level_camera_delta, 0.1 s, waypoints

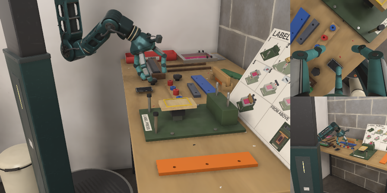R 16 312 953, 30 94 -14, -91 25 -32, 80, tips 0 -48 153, 41 24 152, -42 24 152. Base. Camera 412, -1 39 92, 100 4 0

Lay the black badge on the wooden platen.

R476531563517515525499t500500500i499500500m500500500 B500500500
